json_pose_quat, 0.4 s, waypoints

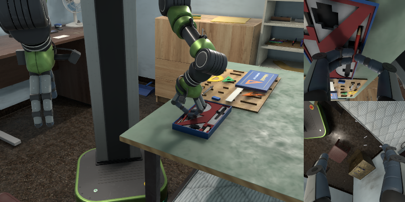R 658 -177 967, 0 0 -100, 100 0 0, 126, tips 0 -75 146, 12 74 147, -12 74 147. L 417 240 782, -19 10 -98, -61 -79 4, 2, tips 0 8 129, 12 -9 131, -12 -11 131. Base. Camera 1288 -44 1247, -90 16 -41, 18 98 -1
{"right": {"position": [0.658, -0.177, 0.967], "rotation": [0.001, -0.707, -0.707, 0.001], "gripper": 0.126, "thumb": [0.000, -0.075, 0.146], "index": [0.012, 0.074, 0.147], "middle": [-0.012, 0.074, 0.147]}, "left": {"position": [0.417, 0.240, 0.782], "rotation": [0.016, -0.940, 0.325, 0.106], "gripper": 0.002, "thumb": [0.000, 0.008, 0.129], "index": [0.012, -0.009, 0.131], "middle": [-0.012, -0.011, 0.131]}, "base": [0.000, 0.000, 0.000]}

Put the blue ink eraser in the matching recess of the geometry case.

{"left": {"position": [0.416, 0.243, 0.790], "gripper": 0.006, "thumb": [0.000, 0.012, 0.129], "index": [0.012, -0.012, 0.131], "middle": [-0.012, -0.011, 0.130]}}
